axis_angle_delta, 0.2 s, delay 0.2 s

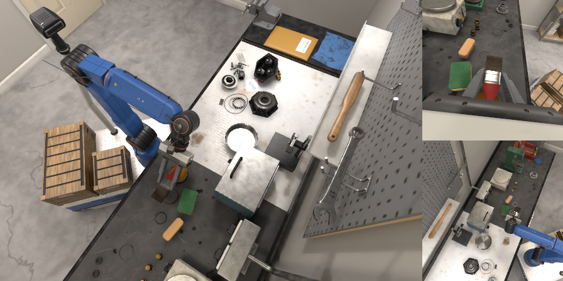R 416 -497 76, -49 -50 -71, -71 70 0, 50. Camera 556 -807 1025, 8 42 -90, 97 -25 -3

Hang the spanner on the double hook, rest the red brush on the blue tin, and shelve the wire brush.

position: 2.6 2.3 -0.2; rotation: 0.89 -0.42 -0.18 0.6; gripper: 4.0
